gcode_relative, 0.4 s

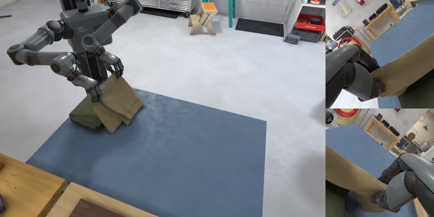R 702 -205 988, 21 14 -97, 80 54 26, 2, tips 16 32 123, 24 50 125, 6 51 126, -13 47 121. L 587 -46 989, 22 14 -96, -80 -54 -26, 2, tips 13 -38 122, 24 -55 125, 6 -58 125, -13 -51 121. Base. Camera 1557 -397 1701, -59 40 -70, 56 83 0

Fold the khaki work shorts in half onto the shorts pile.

T1 G91 G1 X-18.4 Y-13.4 Z0.7 A0.2 B-0.5 C0.5 S0.0
T2 G91 G1 X-19.4 Y-12.5 Z-0.3 A0.6 B0.0 C-0.2 S0.0
